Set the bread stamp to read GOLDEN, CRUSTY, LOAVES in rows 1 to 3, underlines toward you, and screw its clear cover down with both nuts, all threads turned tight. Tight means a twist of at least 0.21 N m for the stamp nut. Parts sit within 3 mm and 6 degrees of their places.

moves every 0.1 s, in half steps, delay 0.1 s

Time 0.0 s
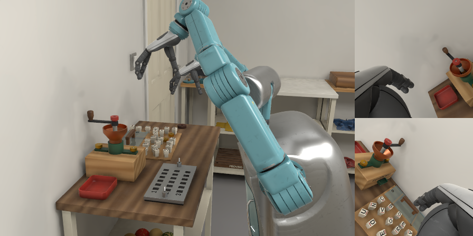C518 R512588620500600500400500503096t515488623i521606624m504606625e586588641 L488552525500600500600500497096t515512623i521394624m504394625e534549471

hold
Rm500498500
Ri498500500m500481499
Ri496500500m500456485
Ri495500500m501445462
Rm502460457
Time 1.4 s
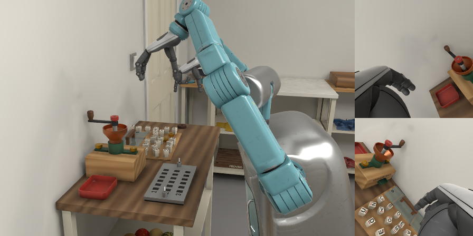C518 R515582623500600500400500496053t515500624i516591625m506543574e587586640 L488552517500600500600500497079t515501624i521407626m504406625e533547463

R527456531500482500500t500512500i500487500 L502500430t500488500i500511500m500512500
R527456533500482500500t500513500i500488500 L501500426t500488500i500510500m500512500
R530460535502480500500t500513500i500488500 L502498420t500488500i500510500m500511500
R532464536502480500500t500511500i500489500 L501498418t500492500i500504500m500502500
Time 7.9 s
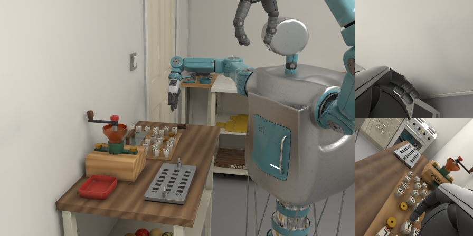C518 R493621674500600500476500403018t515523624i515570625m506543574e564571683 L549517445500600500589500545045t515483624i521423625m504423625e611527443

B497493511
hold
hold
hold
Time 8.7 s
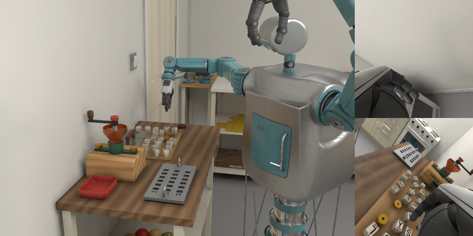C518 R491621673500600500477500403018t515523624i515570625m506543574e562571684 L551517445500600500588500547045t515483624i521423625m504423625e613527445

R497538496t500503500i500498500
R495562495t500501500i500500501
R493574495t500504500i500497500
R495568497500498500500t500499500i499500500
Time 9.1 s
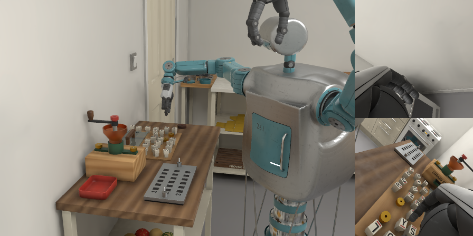C518 R491630672500600500477500403016t515525624i515569626m506543574e560573684 L551517445500600500588500547045t515483624i521423625m504423625e613527445

R498550498
R500526498i500501500
R500508500
hold
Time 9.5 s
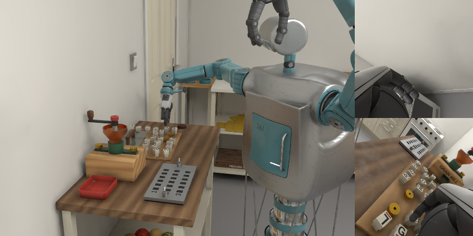C518 R490639672500600500478500402017t515525624i515569625m506543574e558574684 L551517445500600500588500547045t515483624i521423625m504423625e613527445

hold
R500512500500498500500
R500524498
R498530498500498500500
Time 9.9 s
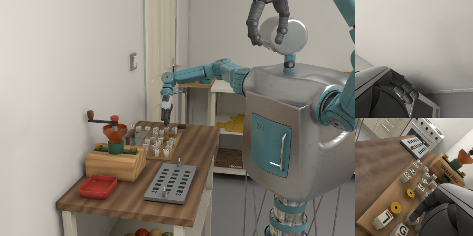C518 R490642672500600500479500402017t515524624i515569625m506543574e558575684 L551517445500600500588500547045t515483624i521423625m504423625e613527445

R498528500t500502500i500498500
R500520500t500504500i500495500
R500510500
R500504500t500504500i500495500
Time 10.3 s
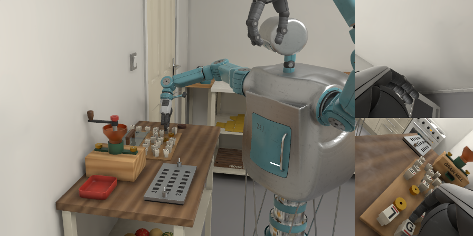C518 R490646672500600500480500402011t515528624i515565626m506543574e556575683 L551517445500600500588500547045t515483624i521423625m504423625e613527445

Ri500495500
Rt500501500i500497499
Rt500506498i501493497m500501498
Rt501511497i502489496m500500497
R500490500t501512497m500500497
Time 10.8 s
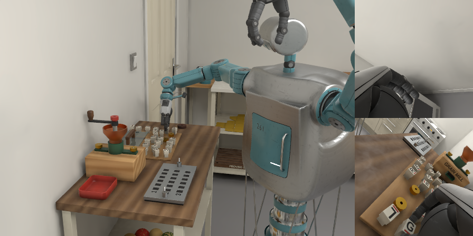C518 R490646672500600500480500402011t515528624i516563625m506544573e556575683 L551517445500600500588500547045t515483624i521423625m504423625e613527445

R500468500t501512497i501489497m500500497
R500448490500504500500m500500497
R500432469498514500500m500500497
R498436441498522500500m500500497
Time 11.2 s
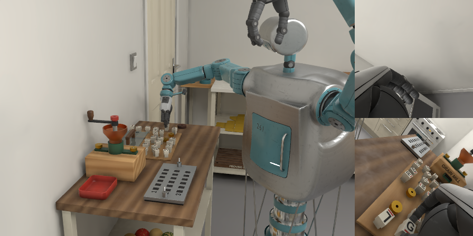C518 R490638670500600500477500403010t515529624i515563625m507544569e560573684 L551517445500600500588500547045t515483624i521423625m504423625e613527445

R498454413500530500500
R496472395500532500500m500500497
R497482386498534500500
R496488384498534500500e504482499
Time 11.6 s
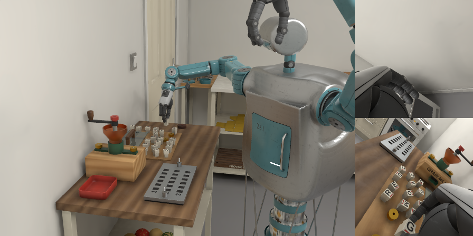C518 R489629652500600501457501410010t515529624i515563625m507544565e566569684 L551517445500600500588500547045t515483624i521423625m504423625e613527445

R496492384498534500500m500501498e487482497
R494494385498534500500e473478495
R496496384498534498500e456480493
R496496384498534498500e439496490
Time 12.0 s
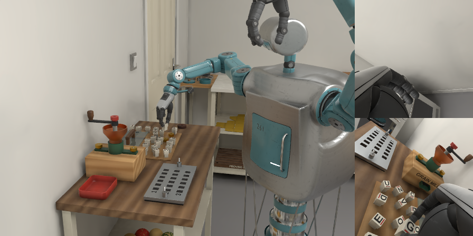C518 R488628627500600501436501423010t515529624i515563625m507545563e560565683 L551517445500600500588500547045t515483624i521423625m504423625e613527445

R496498384498534500500e423516485
R496500384498534500500
R494500385498536500500
R492500385500536500500
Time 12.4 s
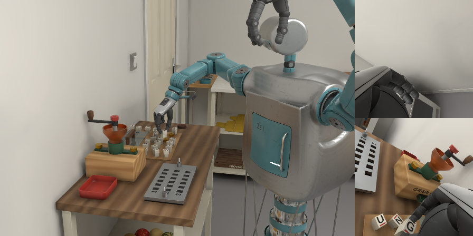C518 R488628600501600500418501443010t515529624i515563625m507545563e541570678 L551517445500600500588500547045t515483624i521423625m504423625e613527445

R492498385498536502500
R495500387498536502500
R495502387498536500500
R494504385500534500500e393548361
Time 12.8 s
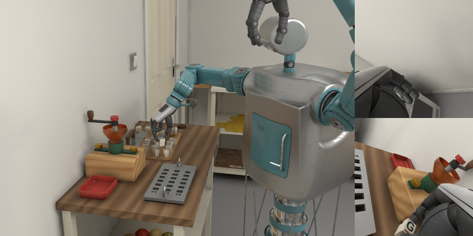C518 R486628576500600500406500466010t515529624i515563625m507545563e514582658 L551517446500600500588500547045t515483624i521423625m504423625e613527445

R496504384500534500500e410534353
R496506384500534500500
R496510384500534500500
R496512384500532500500
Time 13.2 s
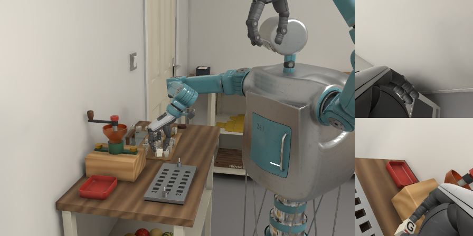C518 R485629551500600500400500490010t515529624i515563625m507545563e499589626 L551517445500600500588500547045t515483624i521423625m504423625e613527445

R499516386500532500500e486506354
R498528394500532500500e495484366
R499540408500534500500e502472383
R497548435498526502500e509482414
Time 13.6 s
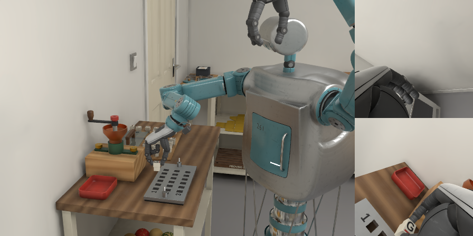C518 R485634532501600500401500511010t515529624i515563625m507545563e497588598 L551517445500600500588500547045t515483624i521423625m504423625e613527445

R497546468498514502500e509502457
R501536494
R500518502
R500504500500500500500
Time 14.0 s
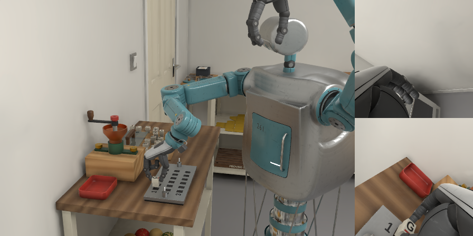C518 R484642525500600500402500521010t515529624i515563625m507545563e499589592 L551517446500600500588500547045t515483624i521423625m504423625e613527445

hold
hold
R499502504498500498500
R499506506498498498500
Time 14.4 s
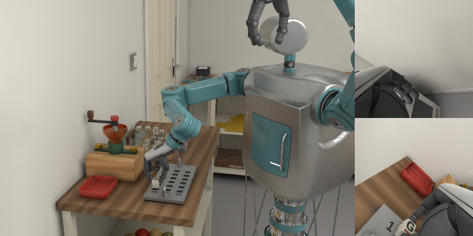C518 R484642525500600500402500521010t515529624i515563625m507545563e499589593 L551517445500600500588500547045t515483624i521423625m504423625e613527445

R499508504
R498508502
R500510500
R500512500
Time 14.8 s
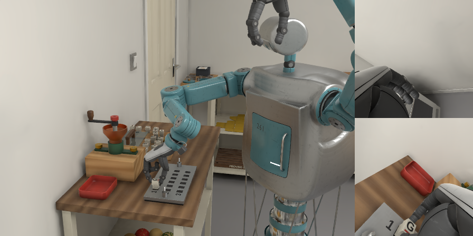C518 R484644526500600499402500520010t515529624i515563625m507545563e499590594 L551517445500600500588500547045t515483624i521423625m504423625e613527445

hold
R500502500
hold
hold
R500508500
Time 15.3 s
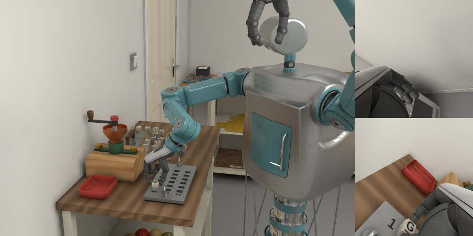C518 R484645526500600499402501520010t515529624i515563625m507545563e499590594 L551517445500600500588500547045t515483624i521423625m504423625e613527445

R500514500
R500514500
R500508500t500509498i501492498
R500504500t500503499i500497499
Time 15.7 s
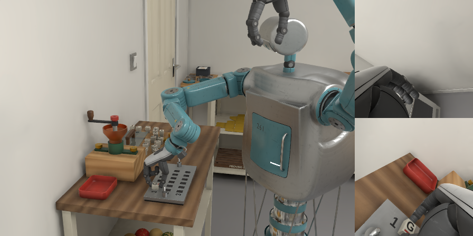C518 R484647526500600499402500520010t515529624i515563625m507545563e499592594 L551517445500600500588500547045t515483624i521423625m504423625e613527445

Rt500499500i500501500
Rt500499500i500501500
Rt500498500i500502500
Rt500498500i500502500
R500498500t500498500
R500492500i500502500m500499503
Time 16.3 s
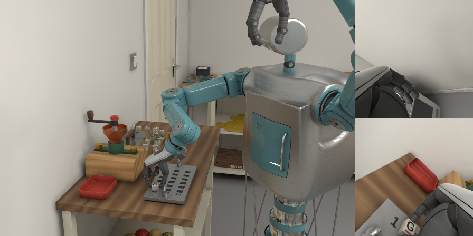C518 R484647526500600499402501520015t515526624i515566625m507545563e499592594 L551517445500600500588500547045t515483624i521423625m504423625e613527445

R500484500i500502500m500500506
R500470500500498500500i500502500m500500506
R500456502500492500500m500500502
R500438512500480500500i500501500m500499504e488460529
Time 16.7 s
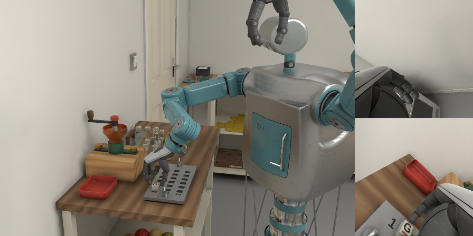C518 R484643526500600499402501519016t515525624i515568625m507544569e498589594 L551517445500600500588500547045t515483624i521423625m504423625e613527445

R501426524500468500500m500499504e484452550
R500424547500462500500e486454579
R500434569500462500500m499500502e493462602
R497446586500462500500m499501502e502468620
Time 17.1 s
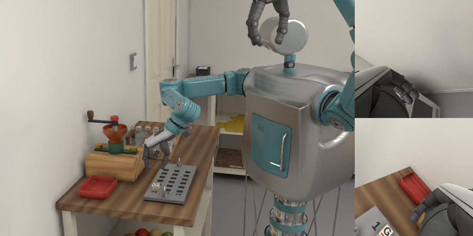C518 R484626535500600499400500493016t515525624i515569625m506543573e496580610 L551517445500600500588500547045t515483624i521423625m504423625e613527445

R493460593500462500500e515476632
R488472599502462500500
R486478601502462500500
R482484602500462500500
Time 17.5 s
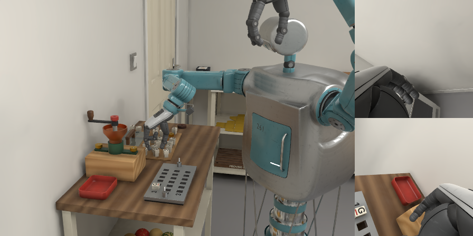C518 R483620553500600500405500469017t515525624i515570625m506544574e501576638 L551517445500600500588500547045t515483624i521423625m504423625e613527445

R478488603500462500500
R476496603502460500500
R474500601502460500500
R470506600500462500500
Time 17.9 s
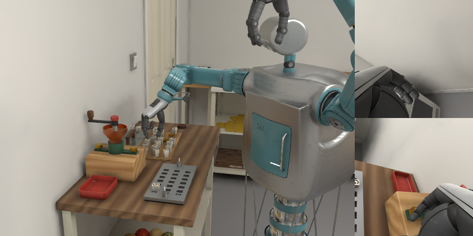C518 R478618575500600500418500443017t515525624i515570625m506544574e517575662 L551517445500600500588500547045t515483624i521423625m504423625e613527445

R467514597500462500500
R466530591500462500500
R466546583500460502500
R470564563500460502500
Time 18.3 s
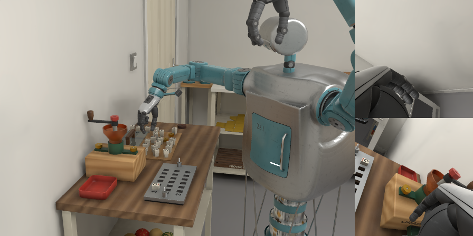C518 R472623594501600499436500423017t515525624i515570625m506544574e530575672 L551517445500600500588500547045t515483624i521423625m504423625e613527445

R478574543502460502500
R488568523502462502500
R496552509500464500500
R498528502500476500500
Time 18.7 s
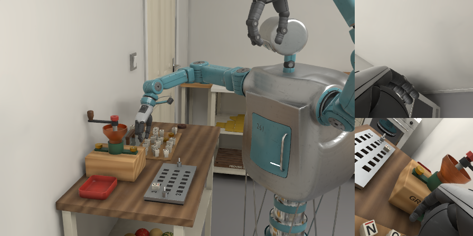C518 R468637603500600499463500407017t515525624i515570625m506544574e528576671 L551517445500600500588500547045t515483624i521423625m504423625e613527445

R500510500
hold
hold
R502514502
